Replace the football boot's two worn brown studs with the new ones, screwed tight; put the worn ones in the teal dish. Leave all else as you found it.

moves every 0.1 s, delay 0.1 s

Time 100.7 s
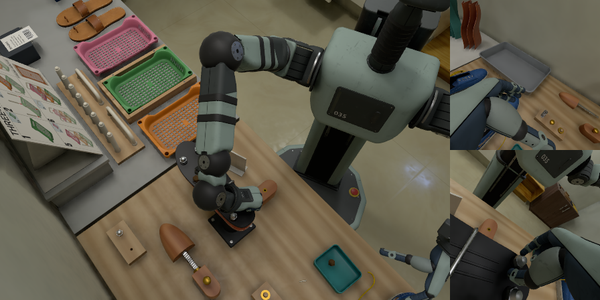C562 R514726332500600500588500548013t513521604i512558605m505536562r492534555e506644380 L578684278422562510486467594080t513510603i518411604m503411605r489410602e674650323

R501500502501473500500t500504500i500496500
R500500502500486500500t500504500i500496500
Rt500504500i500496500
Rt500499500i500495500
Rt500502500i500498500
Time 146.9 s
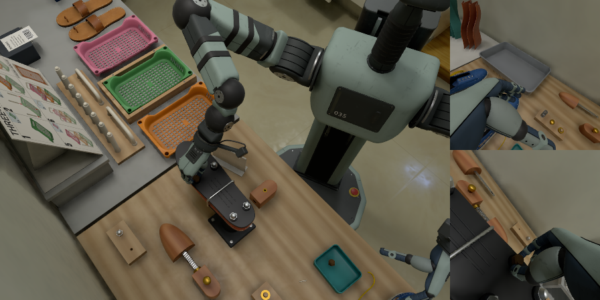C562 R481727351500600500426500433005t512527604i513553605m506537561r492534555e481654425 L578684279422562510487467594080t513510603i518411604m503411605r489410602e674650323

R501499501500497500500t501510497i501490497m500500497
R501499501500489500500m500500497r500500498
R501500501500477500500t501511497i501490497r500500498
R501500502500464500500m500500497r500500498
R501500502501455499500r500500498
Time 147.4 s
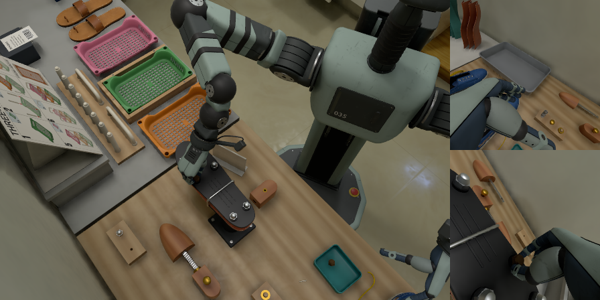C562 R482727351500600500449500414004t512528604i513553605m506537556r492534551e478664435 L578684278422562510487467594080t513510603i518411604m503411605r489410602e674650323

R501501501501448499500t501510497i502488497m500500498r500500498e491546524
R502501501501444500500i502487496m500500498r500501498
R502500502500442500500t501511496i503485495
R503501502501441500500m500501498r500501499
R503500502501441500500
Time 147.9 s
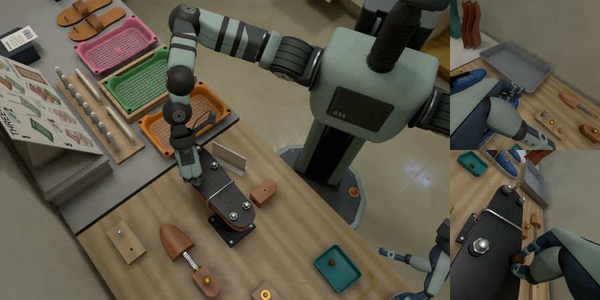C562 R481727350500600500543500410004t512529604i513553605m506537553r492535548e475673438 L578684278422562510486467594080t513510603i518411604m503411605r489410602e674650323

R504500502501441500500i502485495r500501499
R504500502501441500500
R504500502501441500500
R504499501501441500500e537455420
R503499500501441501500e548460421
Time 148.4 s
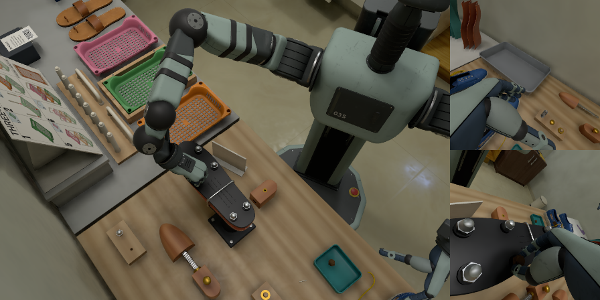C562 R481727350500600499598499482005t511527604i513552605m506538552r492536547e480657416 L578684278422562510486467594080t513510603i518411604m503411605r489410602e674650323

R502499501501441502500
R502499502501444502500
R501499502501457501500t501514496i502488496
R500499502501472500500t500511497i501491497
R500499502500485500500t500504499i500497499
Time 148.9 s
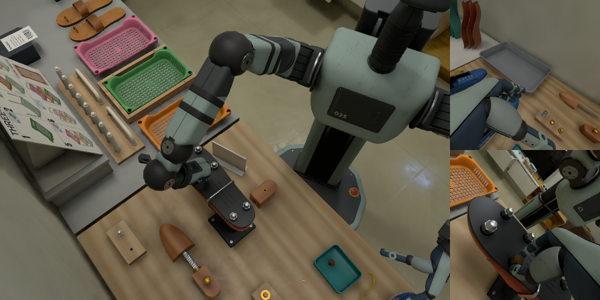C562 R482727351500600500573499569005t513527604i513551605m506538552r492536547e506643382 L578684278422562510487467594080t513510603i518411604m503411605r489410602e674650323

Rt500499500i500501500
hold
R500500501500503500500t500499500i500501500
R500500501500510500500i500501500
R500500501500519500500t500497500i500503500
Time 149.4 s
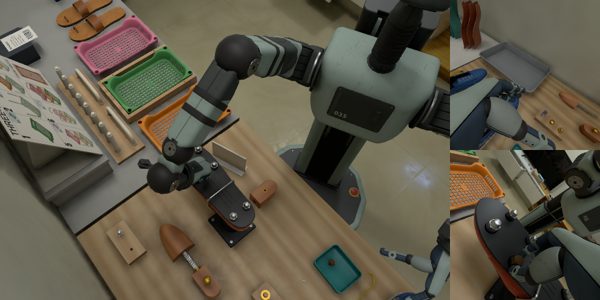C562 R482727351500600500573500568008t513524604i513553605m506538552r492536547e506643382 L578684278422562510487467594080t513510603i518411604m503411605r489410602e674650323

R500499501499535500500t500494500i500505500m500499502r500499502
R499499502499549500500t500495500i500505500m500499505r500499504
R499499503499557500500t500497500r500498505
R499500503500558500500m499500505r500499505e468510562
R500499502500558499500m499500505r500500504
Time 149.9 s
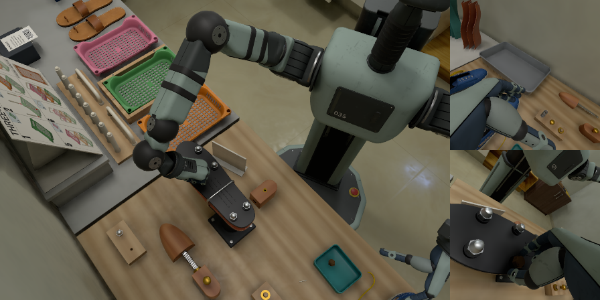C562 R481727351499600500600501492016t513519604i513559605m506537558r492534552e488646407 L578684279422562510487467594080t513510603i518411604m503411605r489410602e674650323

R501499501499558499500r500500503
R501499501499558500500m500500502
R500500501500556500500m500500502
R500499501500545500500
R501500500500533500500e490527527
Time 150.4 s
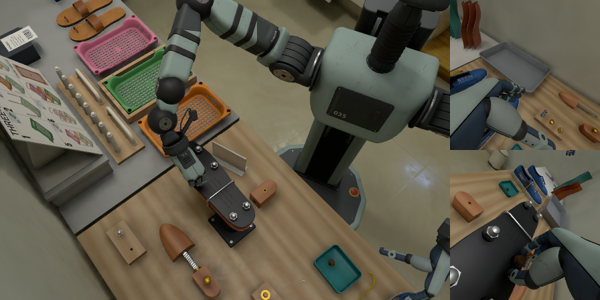C562 R482727351501600500549500413016t513519604i513559605m505537562r492534555e483653435 L578684279422562510487467594080t513510603i518411604m503411605r489410602e674650323

R501500500500526501500e484540522
R499500501500525501500e486539515
R499499502500531501500e491528508
R501499502500543500500e494517500
R501498502500552501500t500503500i500497500e496500487
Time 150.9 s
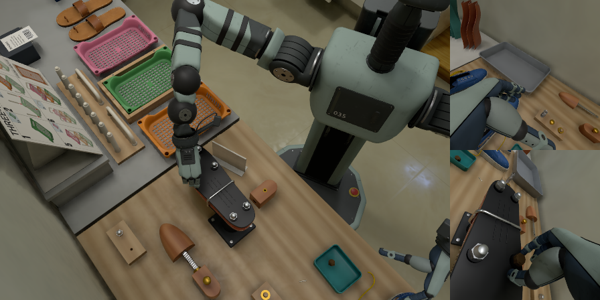C562 R481727351501600500494500400016t513519604i513559605m505537562r492534555e477669442 L578684279422562510487467594080t513510603i518411604m503411605r489410602e674650323

R501498500500552501500t500505500i500496500e500480472
R501498499499548501500t500505500i500496500
R502499498499537501500t500505500i500495500
R501498499499525501500t500504500i500495500
R501499501499513500500t500504500i500495500
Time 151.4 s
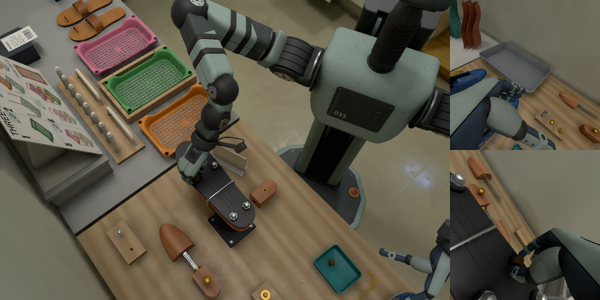C562 R482727350500600500429500430007t512525605i513553605m505537562r492534555e481655426 L578684278422562510487467593080t513510603i518411604m503411605r489410602e674650323

Rt500499500i500495500
R500499502500501500500t501504499i501496499
Rt501509497i501491497m500500498r500500499
Rt501515496i502486495m500500497r500500497
R501500501500499500500t501514496i502486495
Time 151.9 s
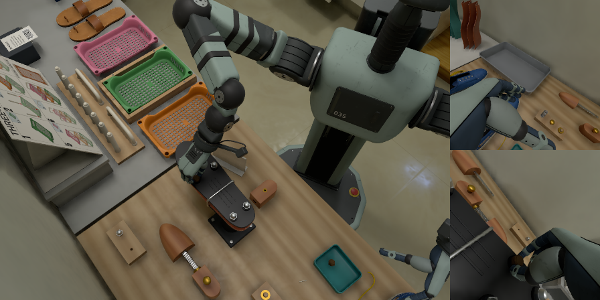C562 R481727350500600500426500433005t512526604i513551605m505537561r492534554e482653425 L578684278422562510487467594080t513510603i518411604m503411605r489410602e674650323

R501500502500492500500t502515496m500500497
R501500502500483499500i503486495r500500498
R500500502501469499500m500500497r500500498
R500501502501458499500t501513496r500500498
R501501502500450499500e490549530
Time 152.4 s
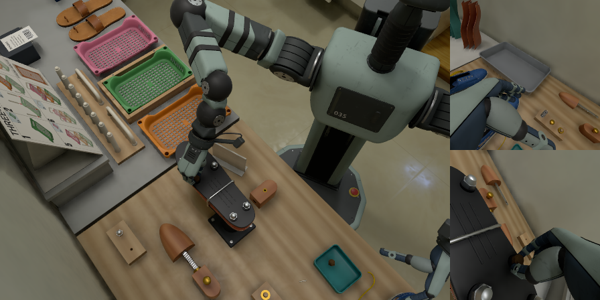C562 R481726350500600500458501409004t513528604i514552606m505537557r492534551e477666437 L578684279422562510487467594080t513510603i518411604m503411605r489410602e674650323

R502501502500445500500m500500498r500500498
R502501502501442500500
R503501502501441500500
R503501502501441500500i501484494m500500498r500501499e500476470
R503500502501441500500
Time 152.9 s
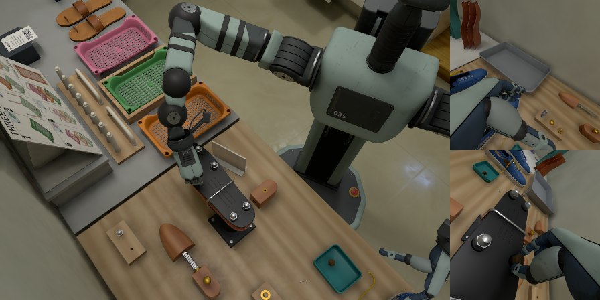C562 R481726350499600499554500416003t512529604i514553606m505537555r492534549e476670436 L578684278422562510486467594080t513510603i518411604m503411605r489410602e674650323

R503500502501441499500
R503500502501441499500t503512496m500501499r499501499
R504500501501442500500
R504500500501442501500e544459422
R503500501501442501500e552466426
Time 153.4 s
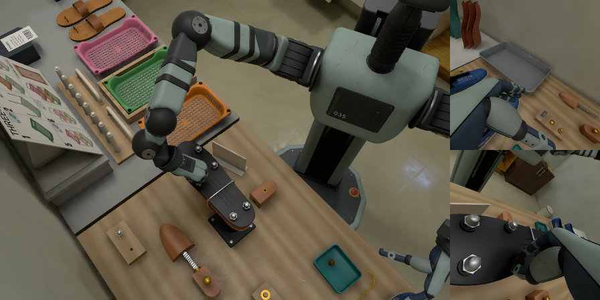C562 R482727350501600499600499504005t513526605i513550605m505538553r491535547e487650403 L578684278422562510486467594080t513510603i518411604m503411605r489410602e674650323

R502499502501441502500
R501499502501450501500
R501499502501465501500i502488496r500501499
R500499502501480500500t500507498i501494498
R500500501500491500500t499500500i500501500r500499500
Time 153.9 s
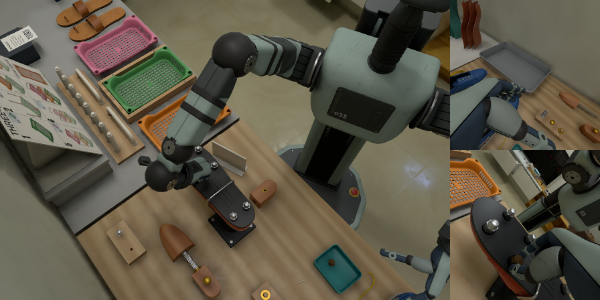C562 R482726351500600500570500571005t514526605i513551605m505538553r491536547e507643381 L578684278422562510487467594080t513510603i518411604m503411605r489410602e674650323

Rt499499500r500499501
R500500502500502500500
R500500501500507500500t500499500i500500499
R500500501500514500500t500499500i500501500
R500499501500528500500t500494500i500506500m500500501r500500501
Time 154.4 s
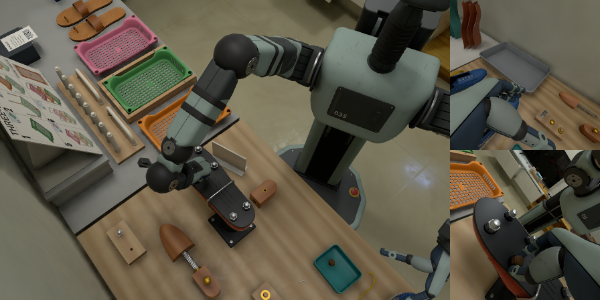C562 R482727351500600500575500566008t513524605i513553605m505538553r491535548e504643383 L578684278422562510487467594080t513510603i518411604m503411605r489410602e674650323

R500499502499544500500i500508500m500498503r500499504
R499499503499555500500t500496499i500505500m500497505r501498505
R499499503499558500500m500499506r501499505
R500499502500558500500m500500505r500500504e472511563
R500499501500558500500m500501504r500500503
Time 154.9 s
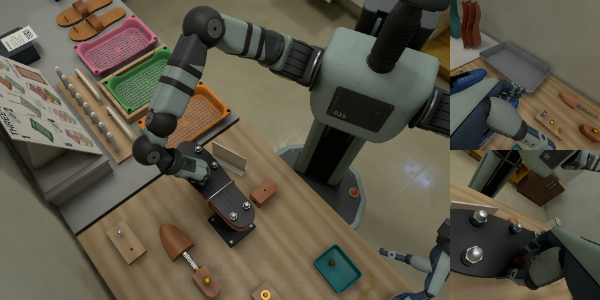C562 R481727351499600500598501480016t513519604i513559605m505536559r492534554e487647411 L578684279422562510487467594080t513510603i518411604m503411605r489410602e674650323

R500500501500558499500m500500502
R500500501499558500500m500500502
R501500501499551500500
R501499501499540500500m500501501e492525533
R501500501500532500500e485541524
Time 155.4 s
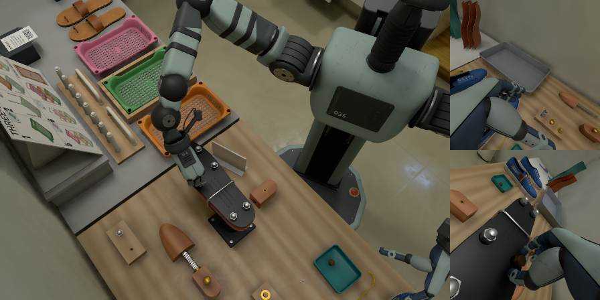C562 R482727351501600500542499409016t513519604i513559605m505536562r492534555e482656438 L578684279422562510487467594080t513510603i518411604m503411605r489410602e674650323

R500500501500529500500e485543517
R499499501500536501500e490532508
R500499501501547501500t499499500i499501500e494514496
R501499502500553501500t499502500i499497500e498494483
R501498500499552501500t500504500i500496500
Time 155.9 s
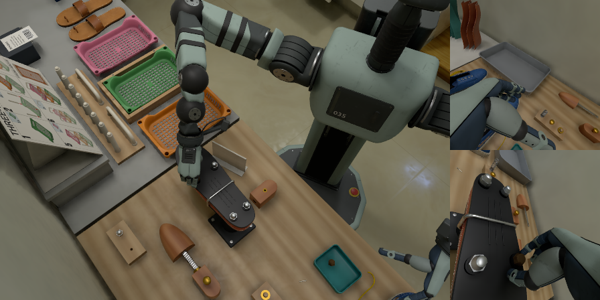C562 R482727351501600500481501402016t513519604i513560605m505537562r492534555e477670442 L578684279422562510486467594080t513510603i518411604m503411605r489410602e674650323

R501497499499546501500
R501498499499535501500t500503500i500496500
R501499500499523500500t500503500i500496500e511476471
R501499501499511500500i500496500
Rt500503500i501496500
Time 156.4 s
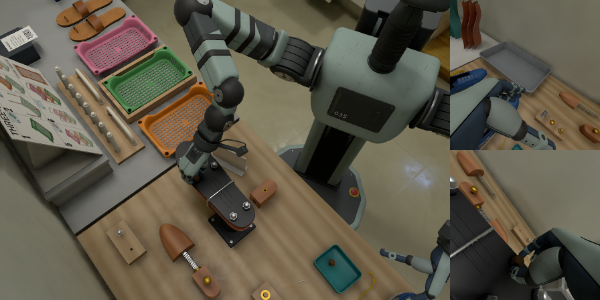C562 R482726350500600500426500433008t513524604i513553605m505537562r492534555e482652425 L578684278422562510487467593080t513510603i518411604m503411605r489410602e674650323

Ri501495500
Rt500503501i500501500
Rt499500500i500497499
Rt500505498i501492497m500500499r500500499
R500500501500498500500t501510496i502486495m500500497r500500497
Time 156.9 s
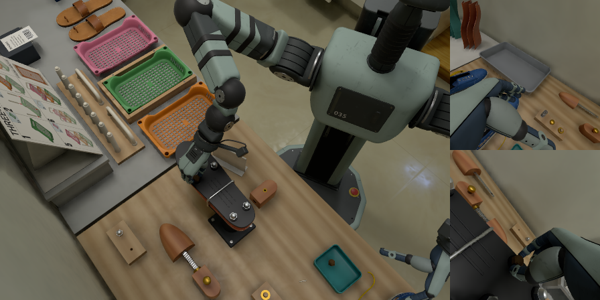C562 R482726350500600500426500433006t513526604i513552605m505537562r492534555e482652425 L578684278422562510487467594080t513510603i518411604m503411605r489410602e674650323

R500500502500491500500t501512496i502485495
R500500502501480500500m500500497
R501500502501467499500i502487496m500500497r500500498
R501501502501457499500r500500498e485551535
R501501502501449499500m500500497r500500498e486557527
